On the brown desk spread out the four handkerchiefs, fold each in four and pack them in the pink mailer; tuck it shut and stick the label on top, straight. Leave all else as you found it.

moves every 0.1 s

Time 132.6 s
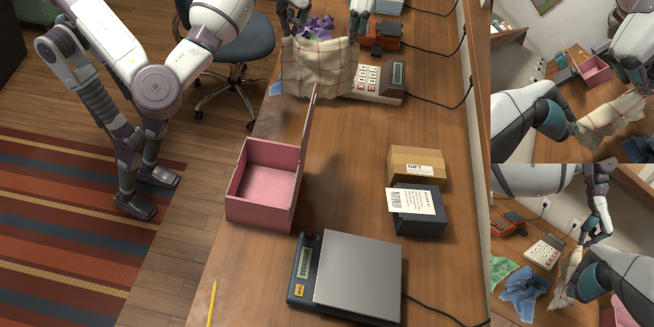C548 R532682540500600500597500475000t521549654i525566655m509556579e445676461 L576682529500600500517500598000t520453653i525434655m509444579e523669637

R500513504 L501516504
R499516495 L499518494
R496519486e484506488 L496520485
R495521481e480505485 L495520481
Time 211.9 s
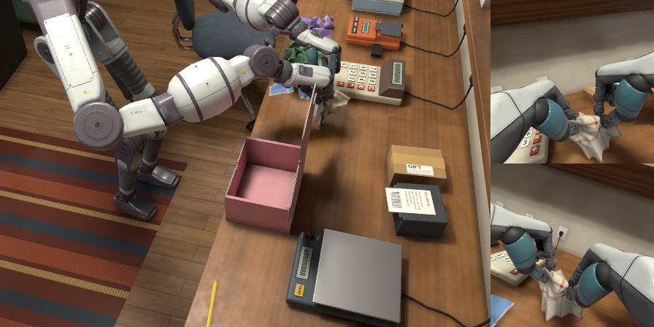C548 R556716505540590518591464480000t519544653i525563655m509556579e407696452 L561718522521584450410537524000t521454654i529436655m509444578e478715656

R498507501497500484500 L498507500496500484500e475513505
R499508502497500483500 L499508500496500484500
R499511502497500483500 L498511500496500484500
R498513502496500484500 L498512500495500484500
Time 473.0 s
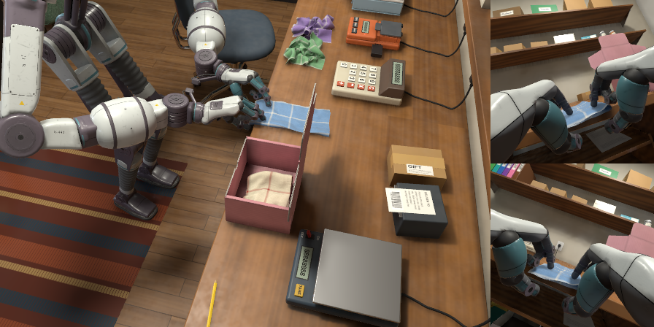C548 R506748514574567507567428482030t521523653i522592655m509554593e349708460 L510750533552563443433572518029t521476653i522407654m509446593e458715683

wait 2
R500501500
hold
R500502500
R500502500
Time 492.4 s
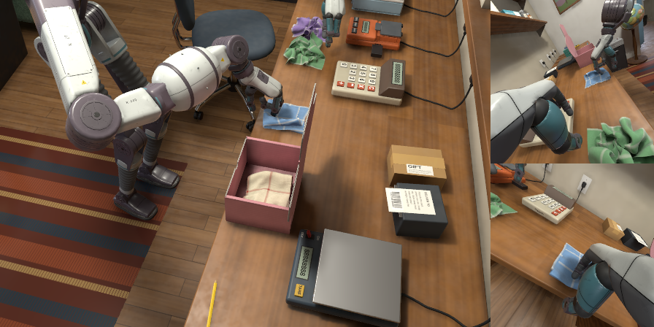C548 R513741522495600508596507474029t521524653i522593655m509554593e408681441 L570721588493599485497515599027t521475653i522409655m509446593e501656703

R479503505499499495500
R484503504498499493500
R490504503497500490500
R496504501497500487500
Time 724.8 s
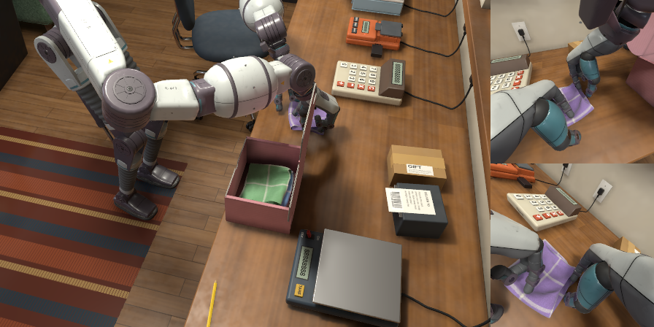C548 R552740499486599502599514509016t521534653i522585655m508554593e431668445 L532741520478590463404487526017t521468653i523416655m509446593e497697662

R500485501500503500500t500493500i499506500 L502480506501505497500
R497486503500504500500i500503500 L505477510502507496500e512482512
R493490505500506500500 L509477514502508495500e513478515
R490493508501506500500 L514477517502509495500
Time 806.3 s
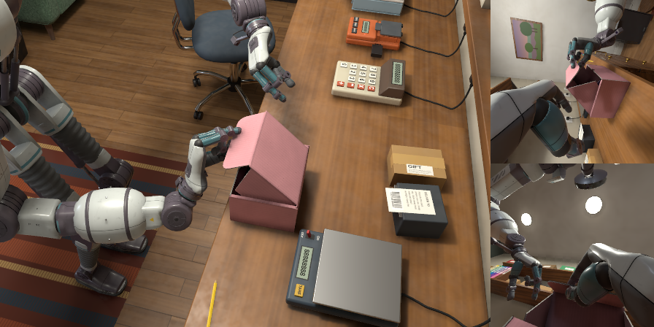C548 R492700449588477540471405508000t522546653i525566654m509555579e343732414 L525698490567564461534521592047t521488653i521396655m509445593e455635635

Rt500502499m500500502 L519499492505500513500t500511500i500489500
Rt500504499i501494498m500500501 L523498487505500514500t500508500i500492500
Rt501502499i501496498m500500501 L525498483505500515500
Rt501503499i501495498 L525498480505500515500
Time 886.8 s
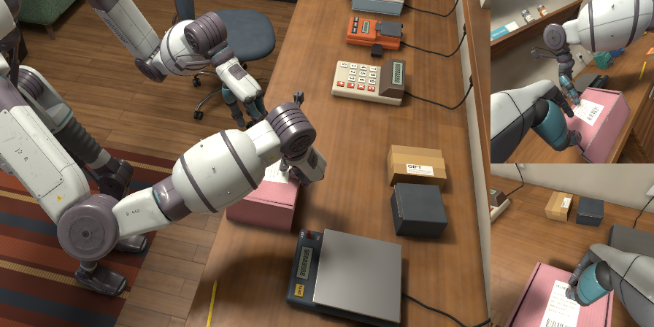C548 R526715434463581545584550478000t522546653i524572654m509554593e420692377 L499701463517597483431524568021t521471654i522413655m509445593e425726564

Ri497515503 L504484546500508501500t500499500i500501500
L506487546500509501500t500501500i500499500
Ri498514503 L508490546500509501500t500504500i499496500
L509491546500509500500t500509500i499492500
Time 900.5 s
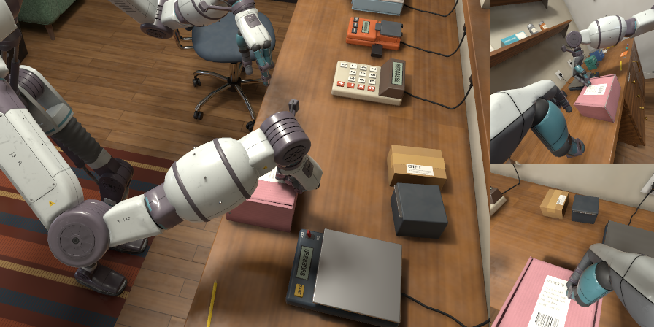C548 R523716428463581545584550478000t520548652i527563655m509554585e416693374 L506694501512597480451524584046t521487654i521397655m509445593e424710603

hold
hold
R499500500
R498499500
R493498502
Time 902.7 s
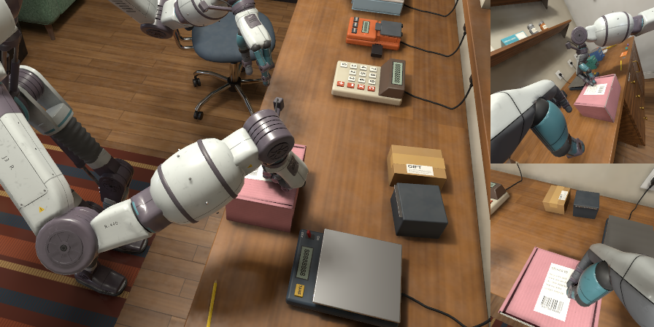C548 R514716430463581545583550478000t521549652i526565655m509554585e410695371 L506694501512597480451524584046t521487654i521397655m509445593e424710603

R501497508
R502498510
R502499510
R502501507
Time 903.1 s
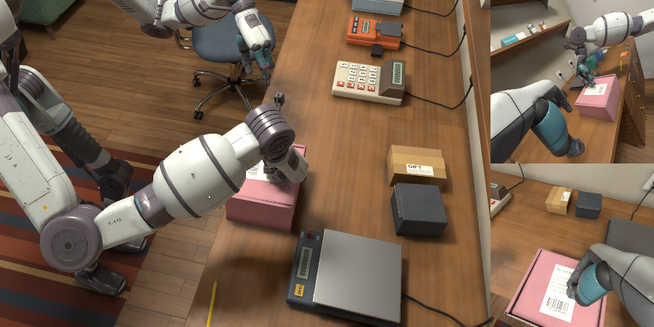C548 R515715434463581545583550477000t521549652i526565655m509554585e412696373 L506694501512597480451524584046t521487654i521397655m509445593e424710603

R501502504
Ri500498499
R500502500
R500502500
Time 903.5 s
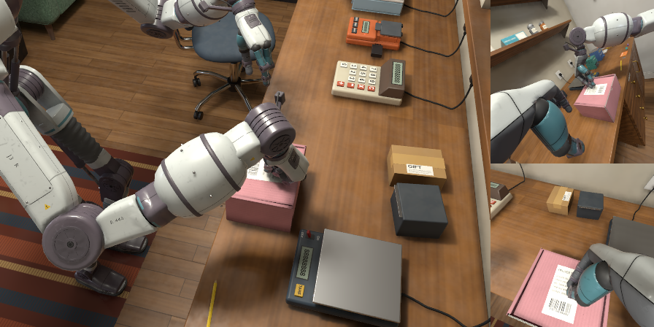C548 R515716435463581545583550478000t521549652i526565655m509554585e412696373 L506694501512597480451524584046t521487654i521397655m509445593e424710603

R500502500
R500502500
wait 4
R500500500
R498498500
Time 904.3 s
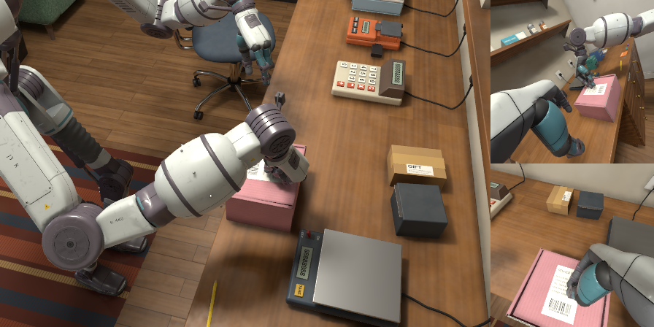C548 R515716435463581545583550478000t521549652i526565655m509554585e412696373 L506694501512597480451524584046t521487654i521397655m509445593e424710603

R491497498i500499500
R483497495i500499500
R479498494
R480499494
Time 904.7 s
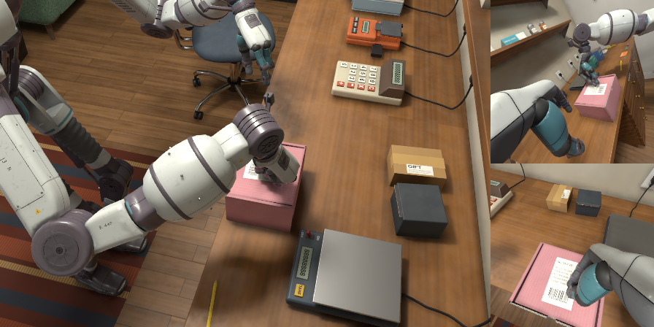C548 R508715433464582545584550477000t521549652i526566655m509554585e408697371 L506693501512597479451524584046t521487654i521397655m509445593e424710603

R486501496
R492502498
R497502500
R499503500i500498499
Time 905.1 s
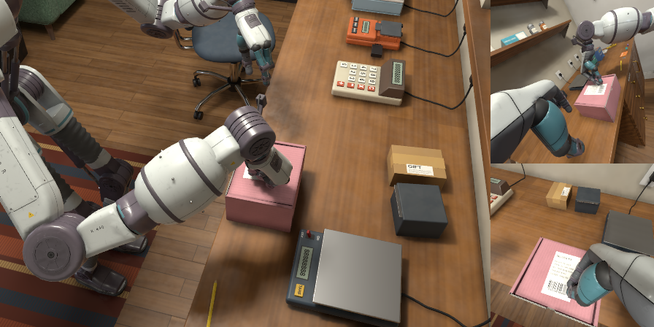C548 R505716432463581545584550477000t521549652i526566655m509554585e404698369 L506694501512597480451524584046t521487654i521397655m509445593e424710603

R500503500
R500503500
R500502500
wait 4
R500499500
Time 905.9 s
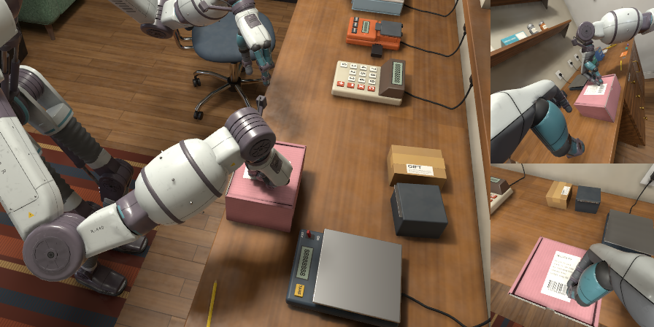C548 R505716432463581545583550478000t521549652i526565655m509554585e404698369 L506694501512597480451524584046t521487654i521397655m509445593e424710603

R500498501
R501497504
R502497508
R502498510
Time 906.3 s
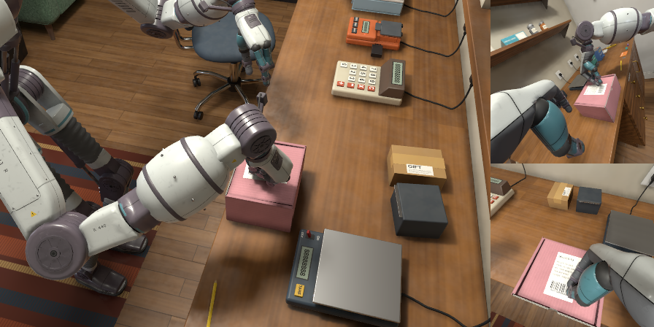C548 R506715434463581545583550478000t521549652i526565655m509554585e405698370 L506694501512597480451523584046t521487654i521397655m509445593e424710603

R502500510
R502501507
R501501504
R500502501
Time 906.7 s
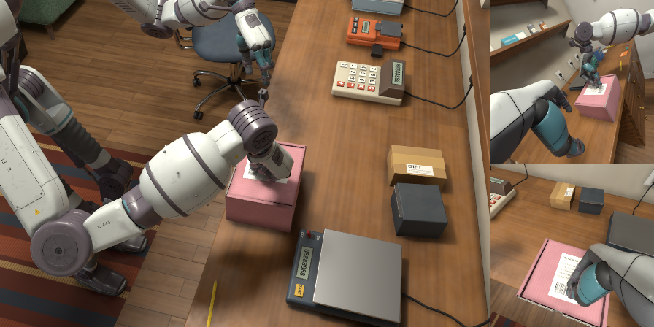C548 R506716437463581545583550478000t521549652i526565655m509554585e406699371 L506694501512597480451524584046t521487654i521397655m509445593e424710603

R500502500
R500502499
R500502500
hold
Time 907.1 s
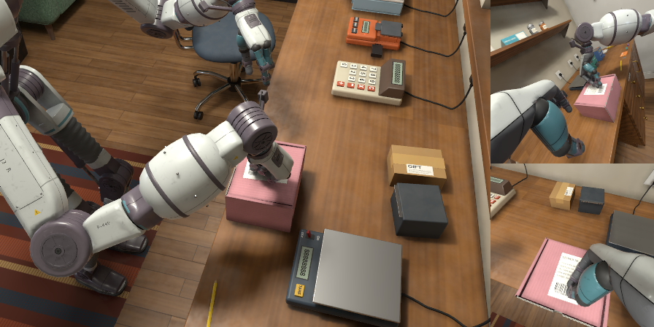C548 R506716437463581545583550478000t521549652i526565655m509554585e406699372 L506694501512597480451524584046t521487654i521397655m509445593e424710603

R500501500
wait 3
R500499500i500499500
R500498501
R501497505
R502497510
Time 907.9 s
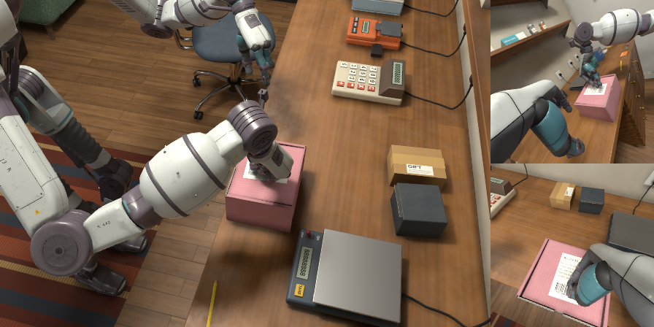C548 R506716437463581545583550477000t521549652i526566655m509554585e406699372 L506694501512597480451524584046t521487654i521397655m509445593e424710603

R503498513
R503500512
R502501509
R501502505
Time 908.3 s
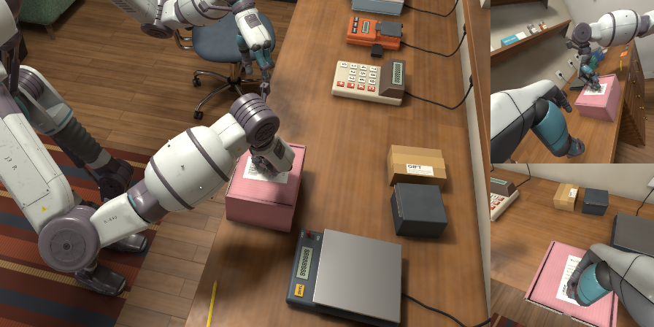C548 R508715442463581545583550478000t521549652i526566655m509554585e409699375 L506694501512597480451524584046t521487654i521397655m509445593e424710603

R500502501
R500502500
R500502500i500498499
R500502500
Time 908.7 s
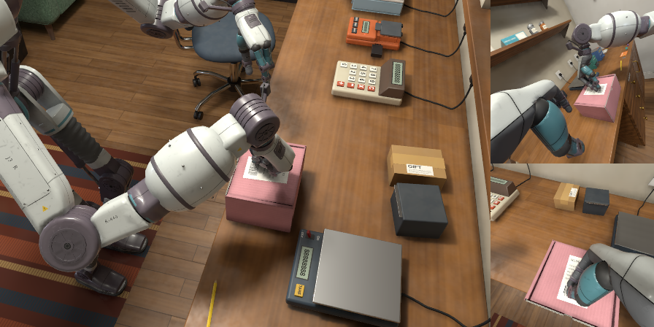C548 R508716443463581545583550478000t521549652i526565655m509554585e409700375 L506694501512597480451524584046t521487654i521397655m509445593e424710603

hold
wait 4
R500499500
R500498501
R501497504
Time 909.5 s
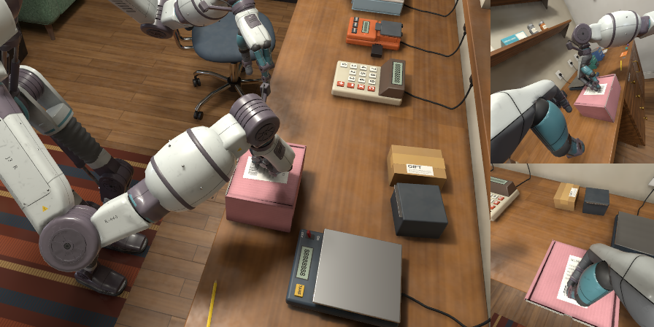C548 R508716443463581545583550477000t521549652i526565655m509554585e409700375 L506694501512597480451524584046t521487654i521397655m509445593e424710603

R501497508
R502498510
R502500510
R502501507
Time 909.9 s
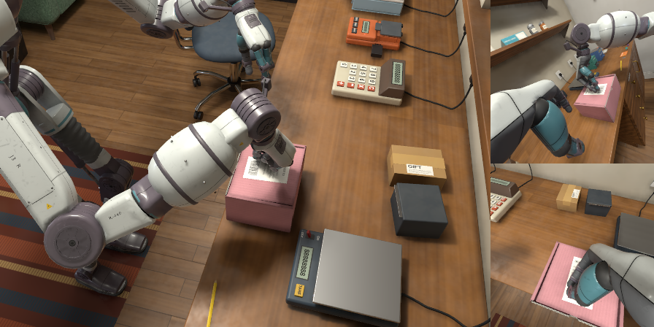C548 R509715446463581545583550477000t521549652i526565655m509554585e411700377 L506694501512597480451524584046t521487654i521397655m509445593e424710603

R501502504
R500502501
R500502500
R500502500
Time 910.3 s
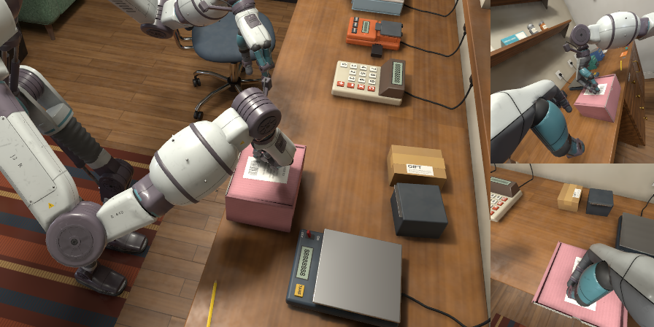C548 R509716447463581545583550478000t521549652i526565655m509554585e411700378 L506694501512597480451524584046t521487654i521397655m509445593e424710603

R500502500
hold
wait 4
R500499500
R499498500
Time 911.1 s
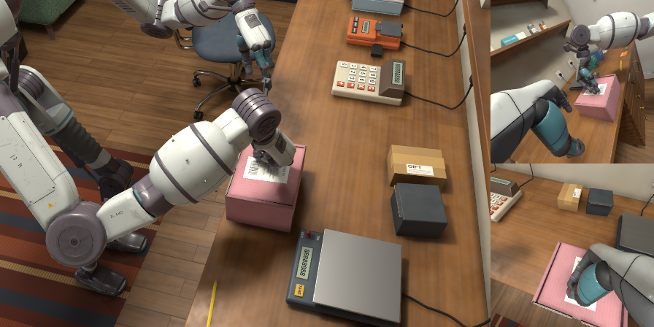C548 R509716447463581545583550477000t521549652i526565655m509554585e411700378 L506694501512597480451524584046t521487654i521397655m509445593e424710603

R494497501
R488497502
R485498503
R486499504
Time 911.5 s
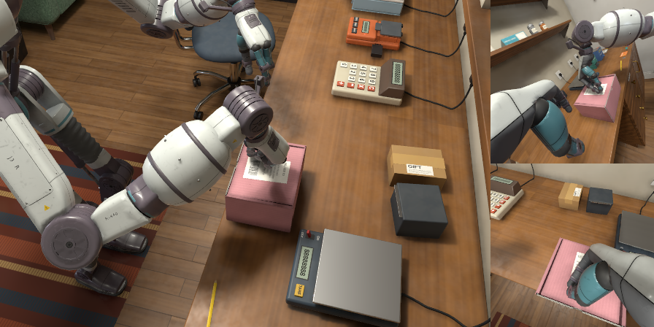C548 R504715448463581545584550477000t521549652i526565655m509554585e409701377 L506694501512597480451524584046t521487654i521397655m509445593e424710603

R491501503
R495502501
R498503500
R500503500
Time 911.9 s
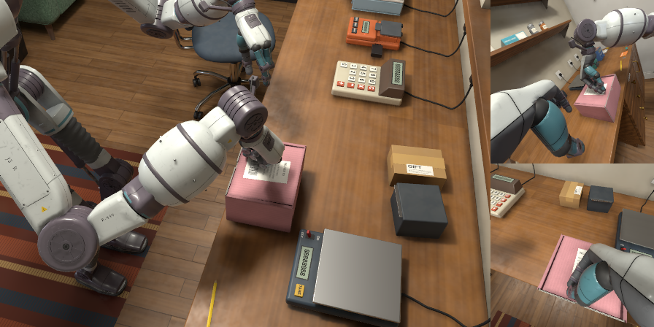C548 R502716449463581545583550477000t521549652i526565655m509554585e407702376 L506694501512597480451524584046t521487654i521397655m509445593e424710603

R500503500
R500502500
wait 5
R500499500
R500498500
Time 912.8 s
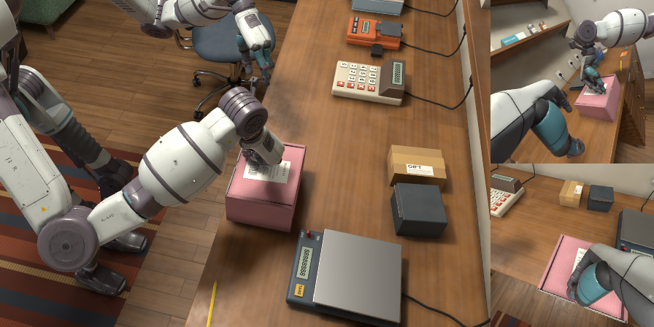C548 R502717449463581545583550477000t521549652i526565655m509554585e406702376 L506694501512597480451524584046t521487654i521397655m509445593e424710603

R500497496e499496495
R499497492e497496492
R498498490
R497500491
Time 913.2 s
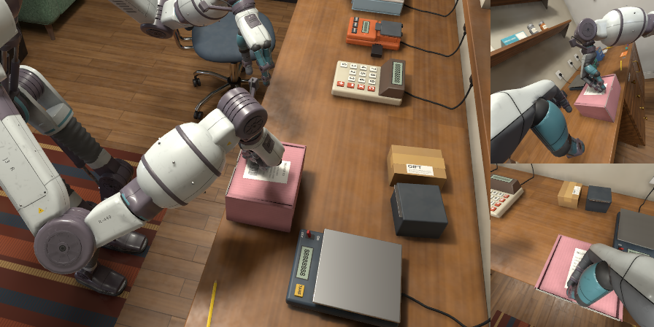C548 R501716446463581545583550477000t521549652i526565655m509554585e406701374 L506694501512597480451523584046t521487654i521397655m509445593e424710603

R498500493
R499502496
R500503499
R500502500
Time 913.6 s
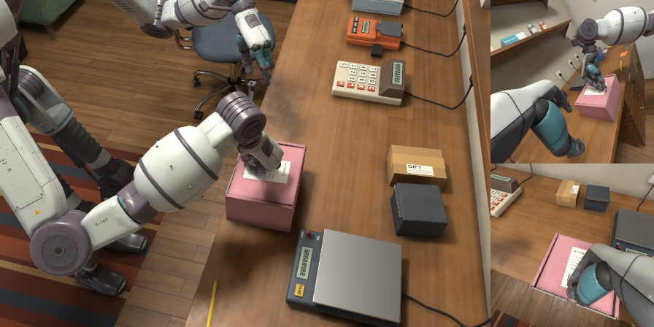C548 R501716444463581545583550478000t521549652i526565655m509554585e404701373 L506694501512597480451524584046t521487654i521397655m509445593e424710603

R500502500
R500502500
hold
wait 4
R500499500i500499500
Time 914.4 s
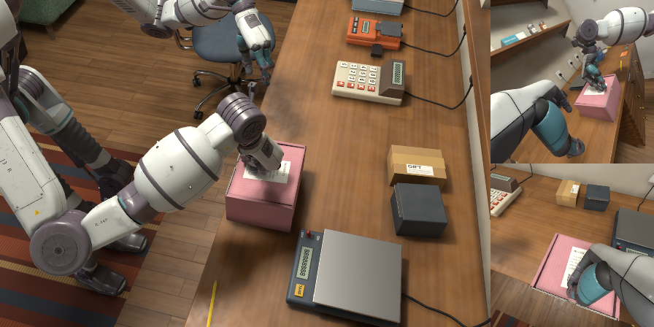C548 R501717444463581545583550477000t521549652i526565655m509554585e404701373 L506694501512597480451524584046t521487654i521397655m509445593e424710603

R500498499
R499497495
R498497490
R497498488
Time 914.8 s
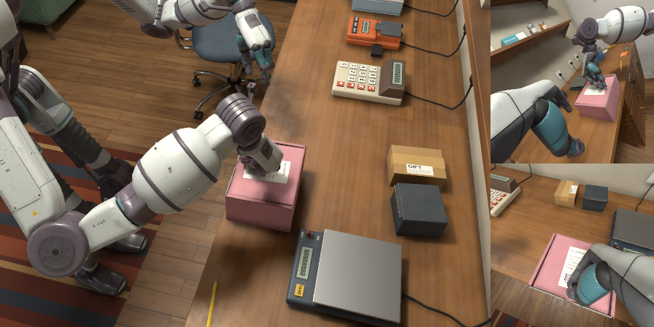C548 R500716441463581545583550477000t521549652i526566655m509554585e404701372 L506694501512597480451524584046t521487654i521397655m509445593e424710603

R497500488
R498501491
R499501495
R500502499
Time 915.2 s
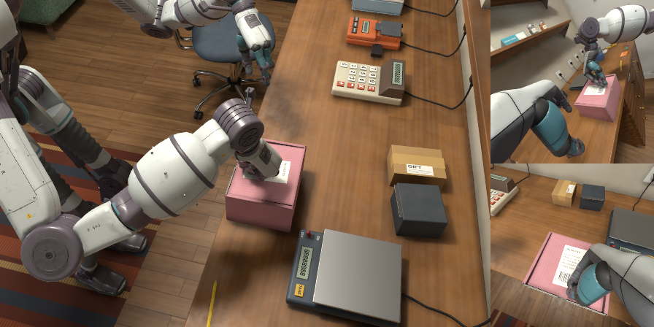C548 R500716438463581545584550478000t521549652i526566655m509554585e401700370 L506694501512597480451524584046t521487654i521397655m509445593e424710603

R500503500
hold
R500502500
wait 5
R500499500
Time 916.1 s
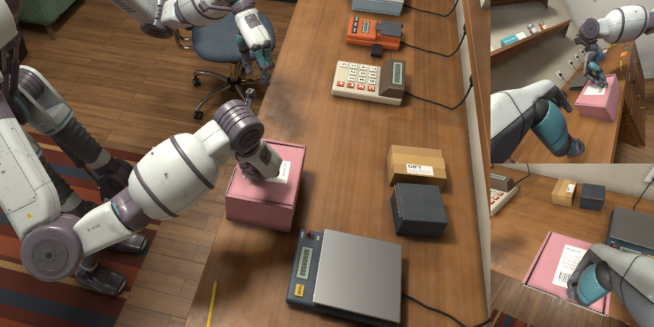C548 R500717438463581545584550478000t521549652i526565655m509554585e401700370 L506694501512597480451524584046t521487654i521397655m509445593e424710603

R499498499
R499497496
R498497492
R498498490
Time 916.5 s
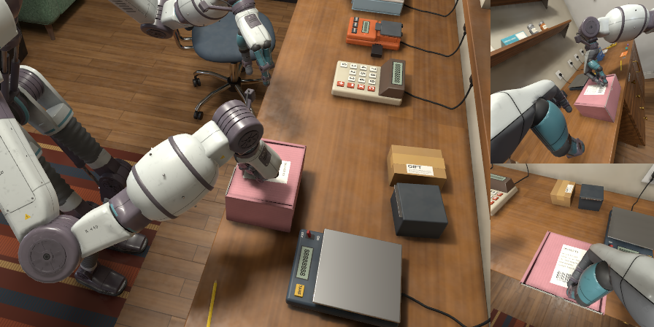C548 R499715436463581545584550477000t521549652i526566655m509554585e401700369 L506694501512597480451524584046t521487654i521397655m509445593e424710603

R498500491
R499501494
R499502496
R500502498
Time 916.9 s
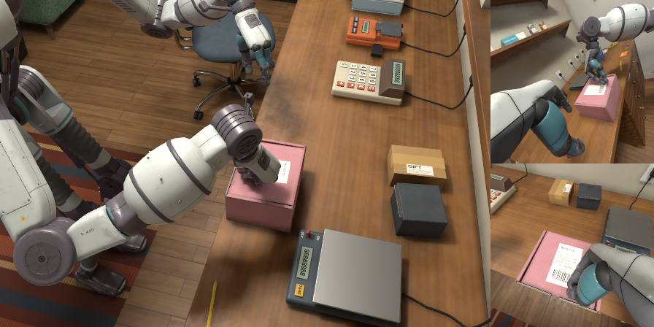C548 R498716434463581545583550478000t521549652i526566655m509554585e399700367 L506694501512597480451524584046t521487654i521397655m509445593e424710603

R500503500
R500502500
R500502500
Ri500498500
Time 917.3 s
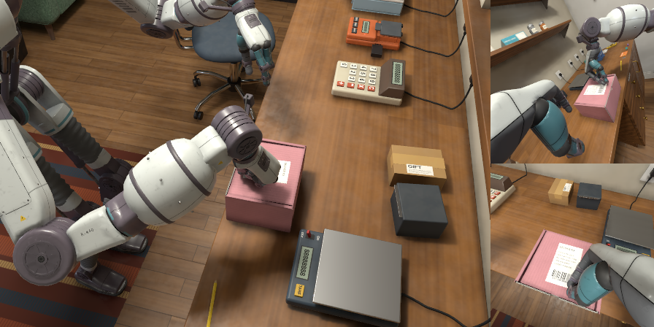C548 R499717434463581545583550477000t521549652i526565655m509554585e399700367 L506694501512597480451524584046t521487654i521397655m509445593e424710603

hold
hold
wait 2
R500499500 L500499501i500499500
R500497500 Lt501504500i500495500
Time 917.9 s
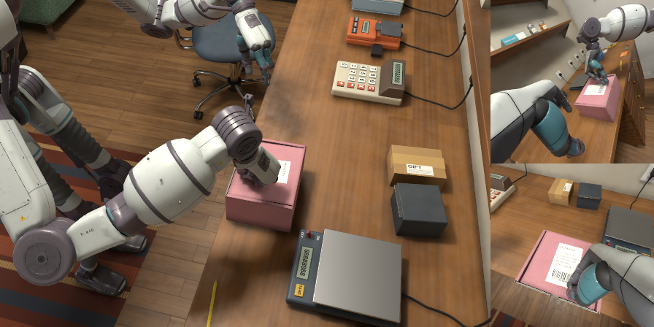C548 R499716434463581545583550477000t520548652i526564655m509554585e399700367 L506693502512597480451524584046t521488654i521397655m509445593e424710603

R500492500 L499498502500499500500t500507500i500492500
R500489499i501499499 L499497504
R500486498501500500500 L499495505501498500500
R500486498i500500499 L499495505t500503500i500498500
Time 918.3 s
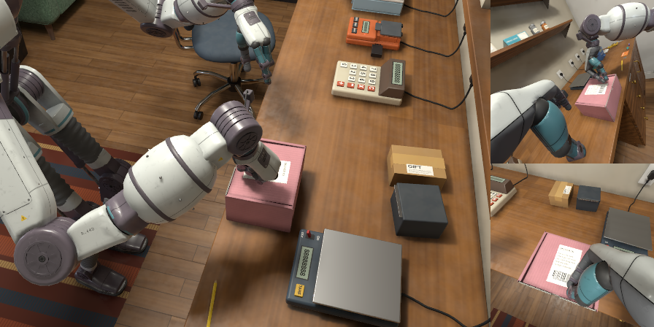C548 R498712433463581545584550478000t521549652i526565655m509554585e400699367 L506692503512597480449523583056t521494654i521389655m509445593e424709604

R499486498499500499500t500495501i499507502m500500502 L498496505501498500500t500506500i500495500
R499487497498499498500t500481501i498520502m500500505 L498497505t500509500i500492500
R498488495497499497500t500473501i496527500m500500507 L498496505500498501500t500508500i500492500
R496488494497499497500i497522498 L498496504500498501500
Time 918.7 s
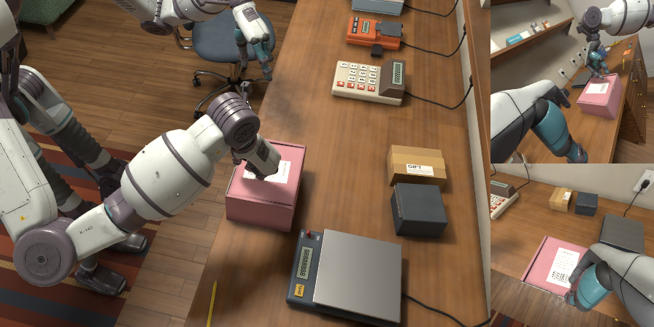C548 R498707432465583543585547477016t521532653i524584657m509554590e401697365 L505690505512597481447522582070t521503654i521381655m509445593e424708605

R495489492496499497500i498511498 L498497504501498501500
R495489490496499497500 L498497504
R495490489497499497500 L498497504501498500500
R494491488497498497500t501500500i500499500 L498498504
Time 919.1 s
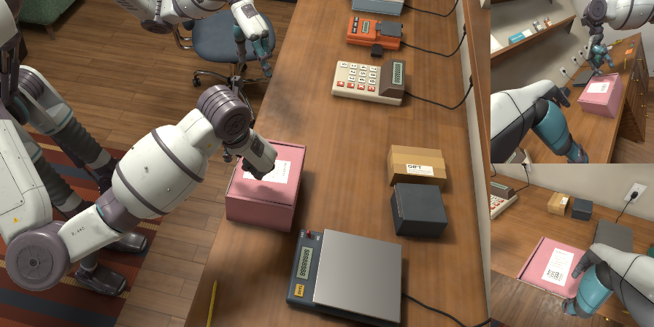C548 R496702428469587538587542476032t520521653i522595655m509554593e399694362 L504689507512598483445521581072t521505654i521379655m509445593e424707606

R493491487497498496500 L498498504501498500500
R493491486496499496500 L499497504
R493491486496499497500t500501500 L499497503501498501500
R493492487497499497500t500498500i499502500 L499498503t500504500i500497500
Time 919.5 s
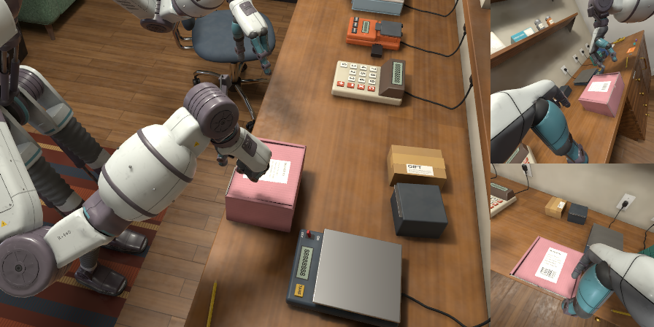C548 R493699422473591533590536475032t521522653i522594655m509554593e395692357 L504688509512598484443520579072t521505654i521379655m509445593e424707607

R493493487497499497500t500495500i499506500 L498498504501498500500t500507499i500493499
R493494488496499497500t500491500i499509500 L498498504500498500500t501508498i501492498
R493494488496499497500t500490500i500510500 L498497503500498500500
R494494488497499497500t500489500i500510500 L499498503i500498499
